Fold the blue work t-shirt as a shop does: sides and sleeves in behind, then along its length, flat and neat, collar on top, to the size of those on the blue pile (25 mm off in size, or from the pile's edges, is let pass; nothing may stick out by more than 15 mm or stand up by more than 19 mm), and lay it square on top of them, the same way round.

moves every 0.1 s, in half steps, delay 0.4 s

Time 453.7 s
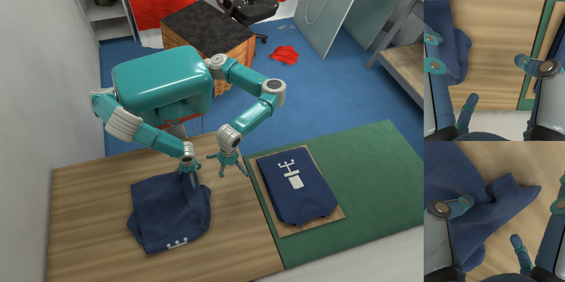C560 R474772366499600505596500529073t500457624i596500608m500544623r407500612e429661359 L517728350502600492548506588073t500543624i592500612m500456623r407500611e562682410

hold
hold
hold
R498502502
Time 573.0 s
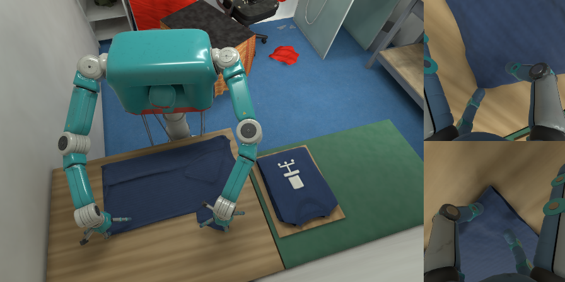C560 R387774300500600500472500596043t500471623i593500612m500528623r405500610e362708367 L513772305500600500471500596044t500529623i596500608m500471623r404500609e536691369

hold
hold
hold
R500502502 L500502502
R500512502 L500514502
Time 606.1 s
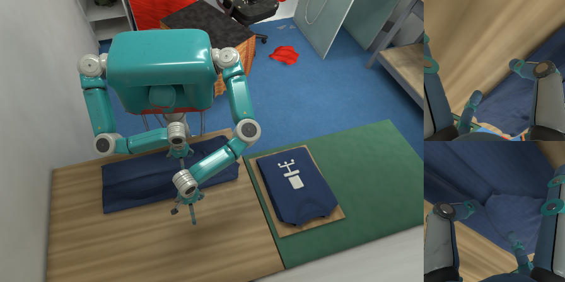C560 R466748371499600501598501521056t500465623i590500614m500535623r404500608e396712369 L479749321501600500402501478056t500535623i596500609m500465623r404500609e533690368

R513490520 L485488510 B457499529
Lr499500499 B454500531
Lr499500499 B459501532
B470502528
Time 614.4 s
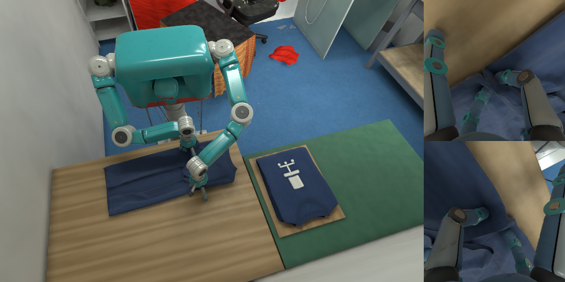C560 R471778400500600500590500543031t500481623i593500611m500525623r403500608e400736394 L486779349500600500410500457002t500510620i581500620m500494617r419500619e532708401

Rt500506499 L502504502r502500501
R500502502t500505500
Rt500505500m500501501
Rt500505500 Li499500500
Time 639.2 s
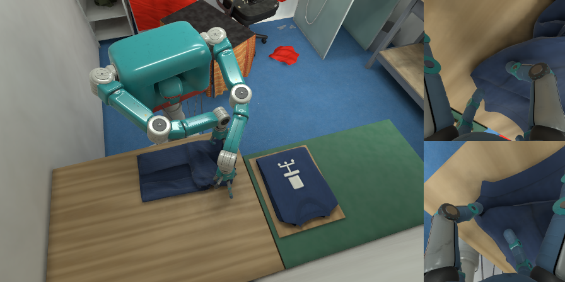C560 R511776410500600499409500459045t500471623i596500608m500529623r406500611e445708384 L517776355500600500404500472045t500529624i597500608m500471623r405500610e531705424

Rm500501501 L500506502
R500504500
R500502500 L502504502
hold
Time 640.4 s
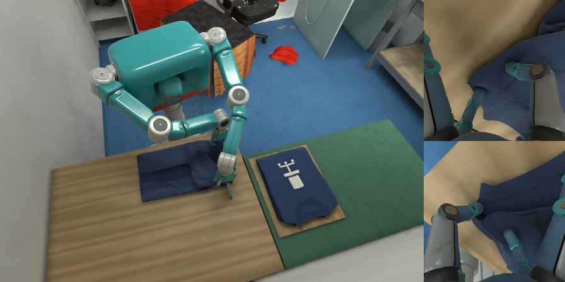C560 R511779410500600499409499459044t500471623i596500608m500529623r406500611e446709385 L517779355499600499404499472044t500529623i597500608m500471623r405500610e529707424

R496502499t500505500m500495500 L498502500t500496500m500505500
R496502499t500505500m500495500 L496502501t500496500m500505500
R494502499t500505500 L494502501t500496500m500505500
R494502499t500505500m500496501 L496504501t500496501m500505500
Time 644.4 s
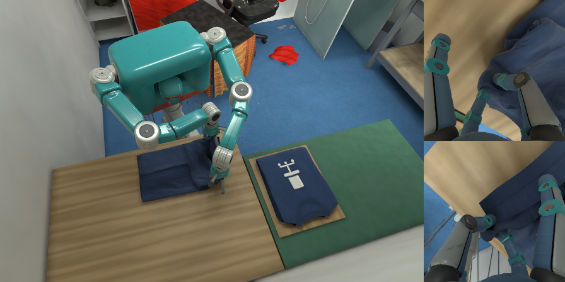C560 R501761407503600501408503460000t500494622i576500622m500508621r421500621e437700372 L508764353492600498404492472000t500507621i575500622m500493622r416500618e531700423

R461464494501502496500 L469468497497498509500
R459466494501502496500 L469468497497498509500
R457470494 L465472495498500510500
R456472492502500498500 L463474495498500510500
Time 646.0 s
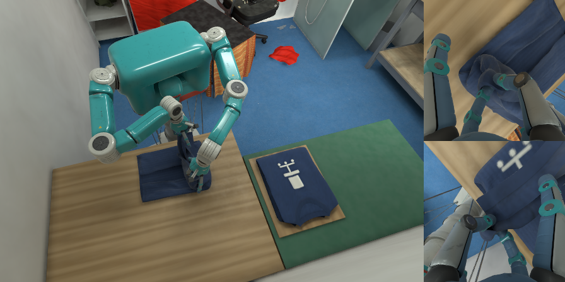C560 R467740400515599505408516463000t500494622i576500622m500508621r425500622e403691353 L481745348466594491411465471000t500507621i575500622m500494622r416500618e525694420

R496498503
L498496500
R498498500500502498500
hold
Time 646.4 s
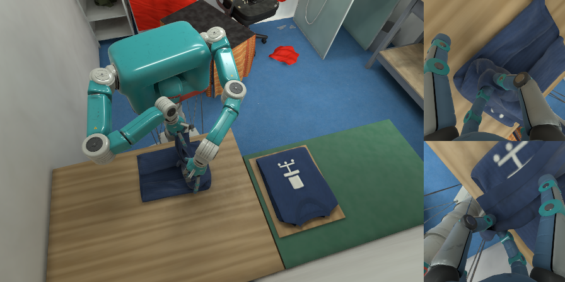C560 R464740400516599505408517464000t500494622i576500622m500508621r425500622e398691352 L478745347464593490412463471000t500507621i575500622m500494622r416500618e523695420

R500498502500500500500
hold
hold
R498496502
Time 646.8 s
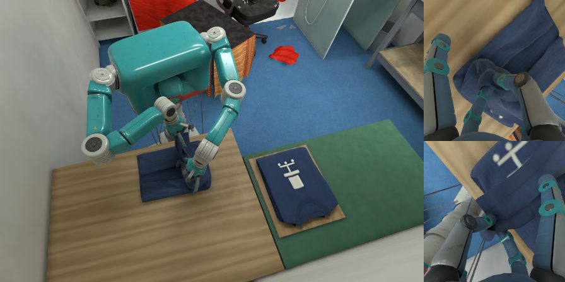C560 R463740399517598505408518464000t500494622i576500622m500508621r425500622e398691352 L478745347464593490412463471000t500507621i575500622m500494622r416500618e523695420

hold
hold
hold
hold
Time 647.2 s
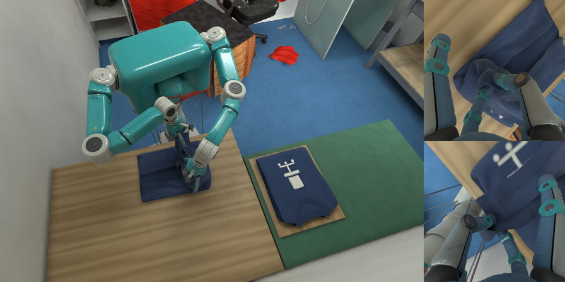C560 R463740400517598505408517464000t500494622i576500622m500508621r425500622e398691352 L478745347464593490412463471000t500507621i575500622m500494622r416500618e523695420

hold
L500498502
L502498502 B500500498
R500498502 B500500497
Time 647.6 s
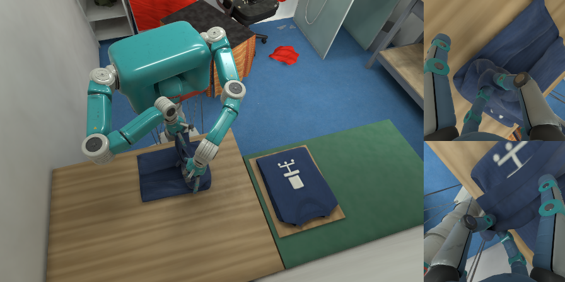C560 R463740400517598505408517464000t500494622i576500622m500508621r425500622e398691352 L478745347464593490412463471000t500507621i575500622m500494622r416500618e523695420

L503496504500498502500 B500500495
R500498502 B500500492
R501496504500498500500 L503496504 B500500491
R503496504 L503496506 B500499490
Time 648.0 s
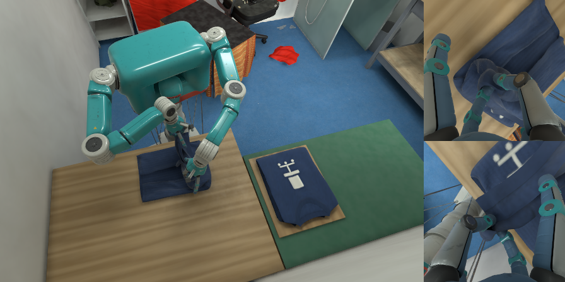C560 R463740400517598505408517464000t500494622i576500622m500508621r425500622e398691352 L478745347464593490412463471000t500507621i575500622m500494622r416500618e523695420

R505498503500498500500 L509498505500498500500 B500499489
R507498503500496500500 L513498506500496500500 B500499488
R507496505500496500500 L515498506500496500500 B500498488
R509496505500496500500 L515498508500496500500 B500498487
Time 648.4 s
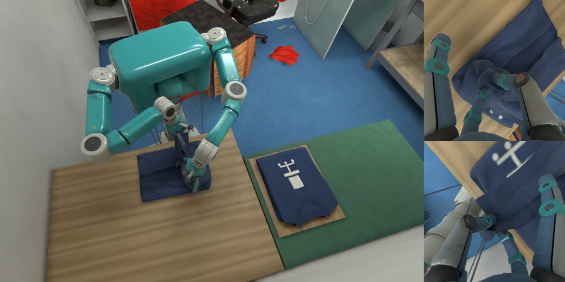C560 R463740399517598505408517465000t500494622i576500622m500508621r425500622e397691353 L477745347463593491412462472000t500507621i575500622m500494622r416500618e524695419

R511498504500494500500 L517498508500494500500 B500497486
R511498504500494500500 L519496507500494500500 B500496485
R511498504500494498500 L521496507500496500500 B500496485
R511498504500494498500 L524496509500494500500 B500495483
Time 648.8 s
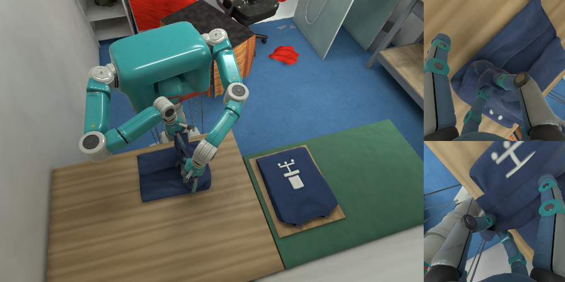C560 R462740400516598505408517466000t500494622i576500622m500508621r425500622e395691355 L476745347463593491412462473000t500507621i575500622m500494622r416500618e526695417

R511498504500494500500 L522498509500494500500 B500494482
R513496506500494500500 L524498509500494500500 B500494482
R513496506500494500500 L528498510500494500500 B499493481
R515498506500492500500 L528496510500492500500 B499492480
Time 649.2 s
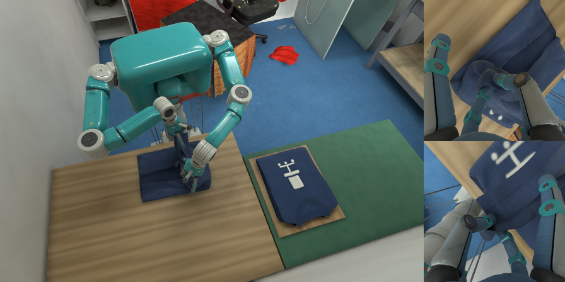C560 R462740399517598505408518466000t500494622i576500622m500508621r425500622e392692357 L475745346463593491411462473000t500507621i575500622m500494622r416500618e529696415

R515498506500492500500 L528496512500492500500 B499491479
R515498506500492500500 L530498510500492500500 B499490479
R517498508500492500500 L532498509500492500500 B499489478
R515496508498492500500 L530496512500492500500 B500488477
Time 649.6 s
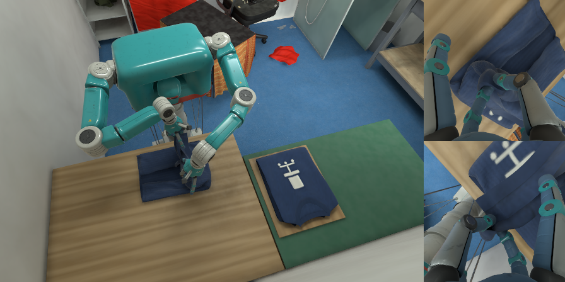C560 R462740399517598505407518467000t500494622i576500622m500508621r425500622e390692361 L475745346463593491411462473000t500507621i575500622m500494622r416500618e533696412

R515496508500492500500 L532498511500492500500 B500487477
R519498505500492500500 L536498511500492500500 B499486478
R521498507500490500500 L538496512500490500500 B499485477
R518496509500490500500 L535494515500490500500 B499484474
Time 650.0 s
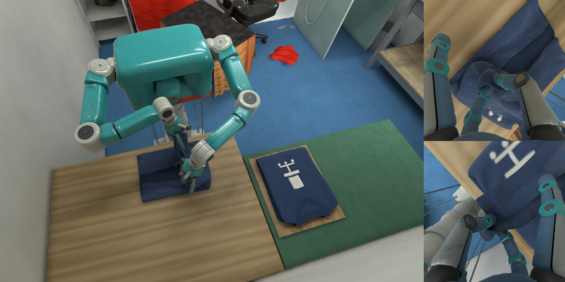C560 R461740399517598505407518467000t500494622i576500622m500508621r425500622e387692365 L474745346463593491411462474000t500507621i575500622m500494622r416500618e537696408

R515496506500492500500 L532498511500492500500 B500483475
R519498507500492500500 L536500511500492500500 B500482474
R519498507500490500500 L536496513500490500500e535508515 B500481476
R522498509500490500500 L541496514500490500500 B500480475
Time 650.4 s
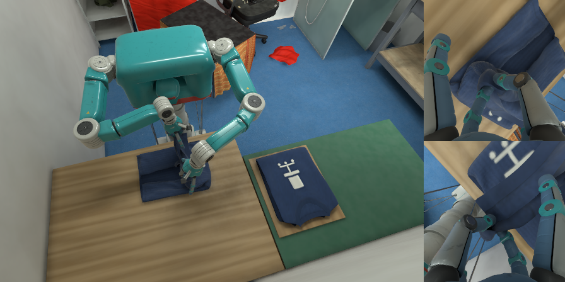C560 R461740399517598505407517467000t500494622i576500622m500508621r425500622e385692369 L474745346463593491411462474000t500507621i575500622m500494622r416500618e542697404

R520496509500492500500 L537496515500492500500 B501479474
R519496507500490500500 L536498513500490500500 B501478475
R519498505500490500500 L536498513500490500500 B502477476
R520498509498490500500 L539496514500490500500 B502476474
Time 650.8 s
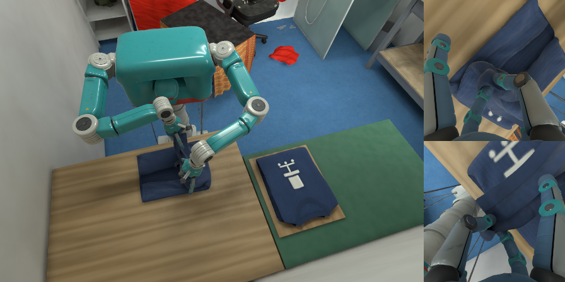C560 R461740399517598505407517468000t500494622i576500622m500508621r425500622e383692374 L473745346463593492411462474000t500507621i575500622m500494622r416500618e545697400

R518498509498490498500 L534496513500492500500 B503475477
R522498509500490500500 L538498512500490500500 B503474476
R519496507500492500500 L534496513500490500500 B504473477
R519496507500492500500 L538498512500492502500 B504472476
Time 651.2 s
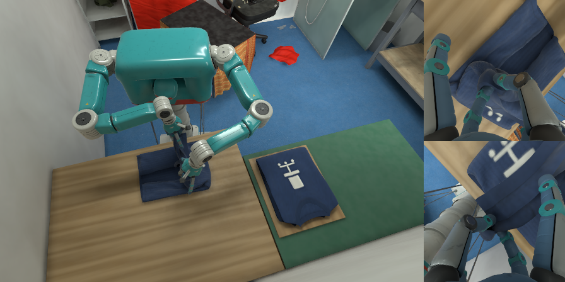C560 R461740399517599505407517469000t500494622i576500622m500508621r425500622e381692380 L472745346463593491411462475000t500507621i575500622m500494622r416500618e549698396

R517498508500490500500 L534498513500492500500 B504471479
R522498509500490500500 L538498512502490500500 B505470481
R520496511500492500500 L535496515500492500500 B505469479
R517498508500492500500 L532498511500492500500 B504468487
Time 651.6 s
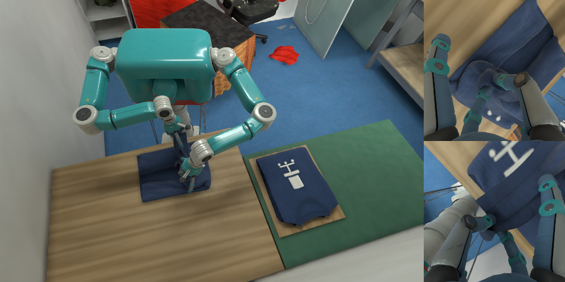C560 R460740400517598504407517469000t500494622i576500622m500508621r425500622e380691385 L472745347463593491411462475000t500507621i575500622m500494622r416500618e552697392

R521498507500490500500 L540498512500490500500 B504468485
R518496511500492500500 L533494515500492500500 B504467479
R509496507500494500500 L520496509500494500500 B504466483
R513498504500494500500 L525498506500494500500 B504466485
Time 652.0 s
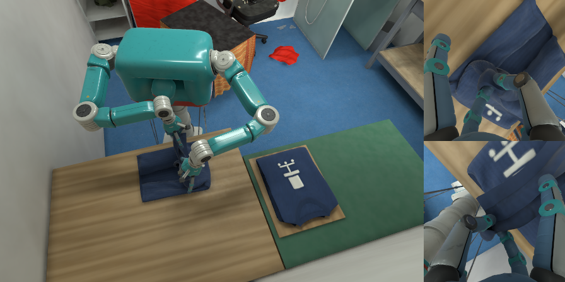C560 R461740400517598505407517468000t500494622i576500622m500508621r425500622e380691389 L473745347463593492411463474000t500507621i575500622m500494622r416500618e554697388

R517498508500494500500 L528496512500494500500 B504465484
R513498508500494500500 L524496513500494500500 B504464487
R511498506500494500500 L522498511500494500500 B504464488
R511496504500494500500 L523498507500494500500 B503463489
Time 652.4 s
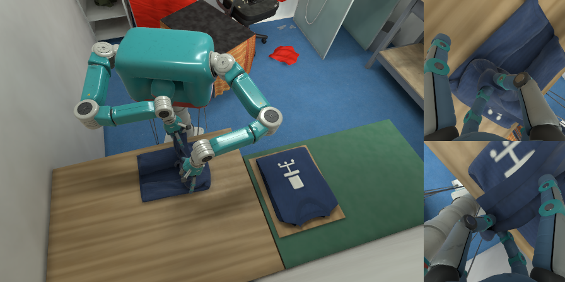C560 R461740400517598505407517467000t500494622i576500622m500508621r425500622e380691392 L474745346464593491411463474000t500507621i575500622m500494622r416500618e557696386

R511496506500494500500 L522498509500494500500 B503462490
R511496508 L518496509 B503462487
R507498503500496500500 L509498505500498500500 B503462491
R507498503500496500500 L515498504500496500500 B503461493
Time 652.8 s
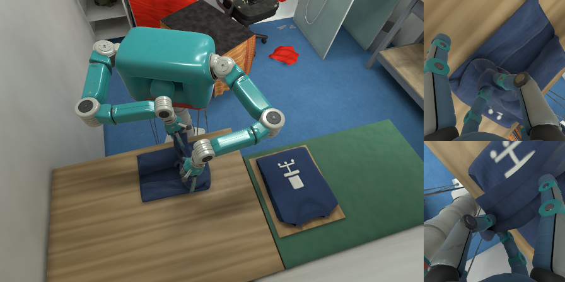C560 R462740399517598505407517467000t500494622i576500622m500508621r425500622e380691394 L475745347464593491411463473000t500507621i575500622m500494622r416500618e559696383

R507496507 L515496508500496500500 B503461493
R507496505498498500500 L511496506 B503461495
R504498501500496500500 L509496505500498500500 B503461496
R505498503 L509496505
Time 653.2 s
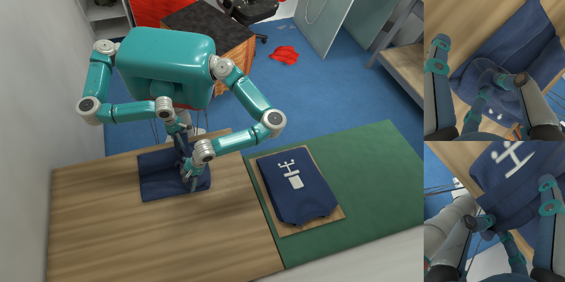C560 R462740400517598505408517466000t500494622i576500622m500508621r425500622e381691396 L475745347464593491411463473000t500507621i575500622m500494622r416500618e561695382

L507496505500498500500
R503496504 L505498503
hold
R502498502500498500500
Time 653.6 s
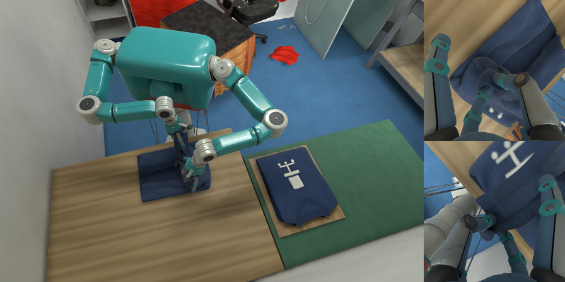C560 R462740400516598505408517465000t500494622i576500622m500508621r425500622e381691397 L476745347464593491411463472000t500507621i575500622m500494622r416500618e561694382

hold
R500498502 L503496504
hold
hold
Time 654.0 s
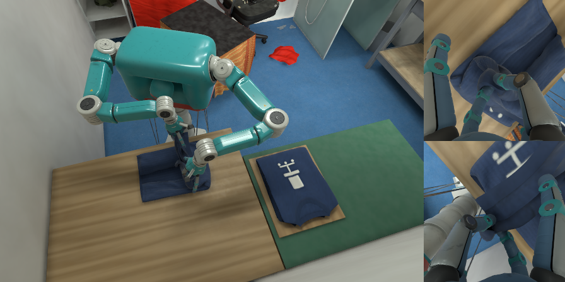C560 R463740400517598505408517465000t500494622i576500622m500508621r425500622e382691397 L477745347464593491412463472000t500507621i575500622m500494622r416500618e562694382

B500500500
hold
hold
R505498503500498500500 L506498501500498500500
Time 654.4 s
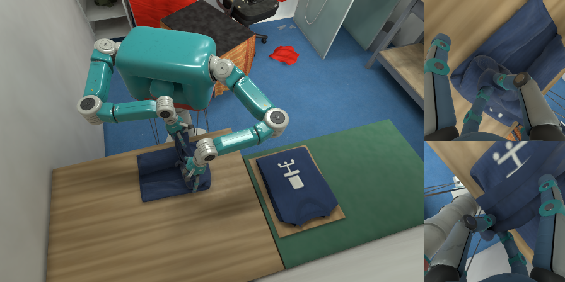C560 R463740400516598505408517464000t500494622i576500622m500508621r425500622e382691397 L477745347464593490412463472000t500507621i575500622m500494622r416500618e562694382

L506498501
hold
R498496502 L496496503
hold
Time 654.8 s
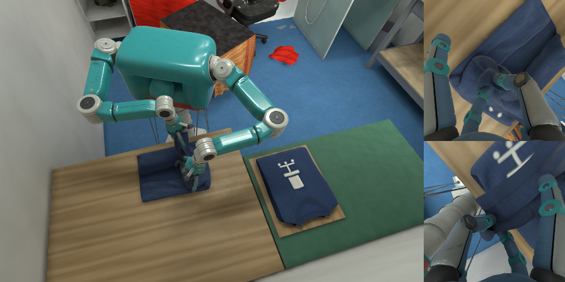C560 R463740400517598506408517464000t500494622i576500622m500508621r425500622e382691397 L477745348464593491412463471000t500507621i575500622m500494622r416500618e562694383

R498498498500502500500 L498498498500502500500
hold
hold
hold
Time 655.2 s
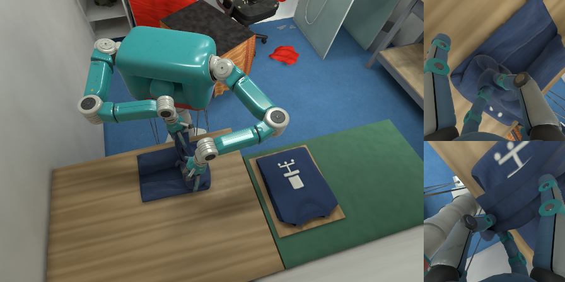C560 R463740400516598505408517464000t500494622i576500622m500508621r425500622e382691397 L477745348464593490412463471000t500507621i575500622m500494622r416500618e563694383

L500498502
hold
hold
R498496502 L498496502
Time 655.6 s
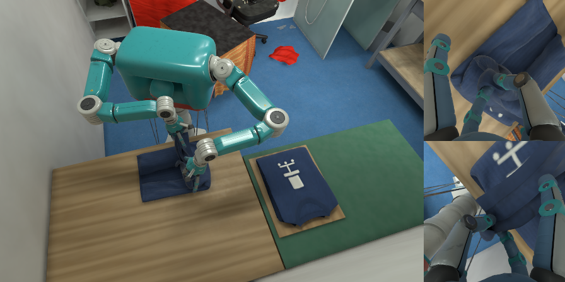C560 R463740400516598505408517464000t500494622i576500622m500508621r425500622e382691397 L477745347464593491412463472000t500507621i575500622m500494622r416500618e562694382

R494496501 L496496501500500498500
R490498500 L490498500
R486498498 L486498498501500496500
R479500497 L483498496501498494500
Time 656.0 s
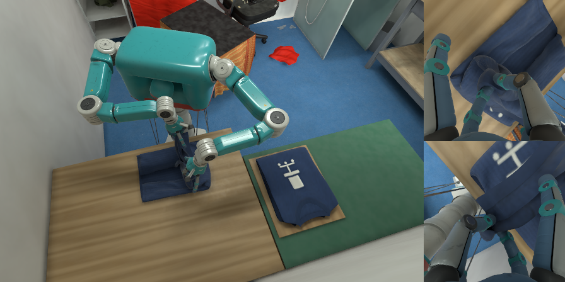C560 R463740400516598505408517464000t500494622i576500622m500508621r425500622e382691397 L477745347464593491412463472000t500507621i575500622m500494622r416500618e562694382

R473500496 L479498495501498494500
R469502495 L473500494501500494500
R467504493 L469502493501500492500
R463506493 L467504493502500490500
